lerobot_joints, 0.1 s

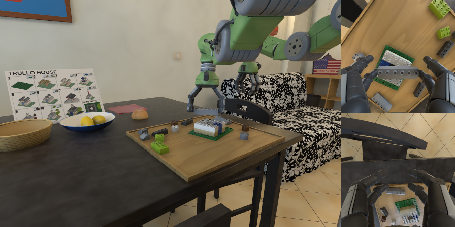R joints 20 -13 64 56 129 136 -70, 476 -340 149, 0 0 -100, -100 2 0, 45, tips 18 -31 147, 18 31 146, -18 30 147, -18 -30 147. L joints -32 -10 62 47 120 143 16, 413 4 115, -14 15 -98, 76 66 0, 109, tips 18 63 147, 18 -62 146, -18 -53 147, -18 54 147. Torso joints 744. Base. Camera -137 540 303, 80 -54 -26, -56 -83 -1
{"right_j1.pos": 19.5, "right_j2.pos": -12.8, "right_j3.pos": 63.8, "right_j4.pos": 55.8, "right_j5.pos": 128.6, "right_j6.pos": 136.0, "right_j7.pos": -69.8, "right_grip.pos": 36, "right_thumb_x.pos": 18.4, "right_thumb_y.pos": -30.7, "right_thumb_z.pos": 146.9, "right_index_x.pos": 18.4, "right_index_y.pos": 30.6, "right_index_z.pos": 146.4, "right_middle_x.pos": -18.4, "right_middle_y.pos": 30.3, "right_middle_z.pos": 146.6, "right_ring_x.pos": -18.4, "right_ring_y.pos": -30.4, "right_ring_z.pos": 146.5, "left_j1.pos": -32.3, "left_j2.pos": -9.9, "left_j3.pos": 61.8, "left_j4.pos": 47.3, "left_j5.pos": 120.0, "left_j6.pos": 143.4, "left_j7.pos": 15.8, "left_grip.pos": 86, "left_thumb_x.pos": 18.5, "left_thumb_y.pos": 62.9, "left_thumb_z.pos": 146.9, "left_index_x.pos": 18.4, "left_index_y.pos": -62.2, "left_index_z.pos": 146.4, "left_middle_x.pos": -18.4, "left_middle_y.pos": -53.1, "left_middle_z.pos": 146.7, "left_ring_x.pos": -18.4, "left_ring_y.pos": 54.1, "left_ring_z.pos": 146.6, "t1.pos": 743.9, "forward.pos": 0.0, "left.pos": 0.0, "turn_left.pos": 0.0}

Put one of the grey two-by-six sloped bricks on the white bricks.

{"right_j1.pos": 19.5, "right_j2.pos": -12.8, "right_j3.pos": 63.9, "right_j4.pos": 55.7, "right_j5.pos": 128.6, "right_j6.pos": 136.0, "right_j7.pos": -69.8, "right_grip.pos": 36, "right_thumb_x.pos": 18.4, "right_thumb_y.pos": -30.9, "right_thumb_z.pos": 146.9, "right_index_x.pos": 18.4, "right_index_y.pos": 30.6, "right_index_z.pos": 147.1, "right_middle_x.pos": -18.4, "right_middle_y.pos": 30.1, "right_middle_z.pos": 146.7, "right_ring_x.pos": -18.4, "right_ring_y.pos": -31.0, "right_ring_z.pos": 146.8, "left_j1.pos": -36.0, "left_j2.pos": -6.7, "left_j3.pos": 60.2, "left_j4.pos": 44.7, "left_j5.pos": 121.0, "left_j6.pos": 139.6, "left_j7.pos": 9.0, "left_grip.pos": 87, "left_thumb_x.pos": 18.5, "left_thumb_y.pos": 62.9, "left_thumb_z.pos": 146.9, "left_index_x.pos": 18.4, "left_index_y.pos": -62.8, "left_index_z.pos": 147.1, "left_middle_x.pos": -18.4, "left_middle_y.pos": -42.4, "left_middle_z.pos": 146.6, "left_ring_x.pos": -18.4, "left_ring_y.pos": 43.3, "left_ring_z.pos": 146.6, "t1.pos": 743.9, "forward.pos": 0.0, "left.pos": -0.1, "turn_left.pos": 0.0}
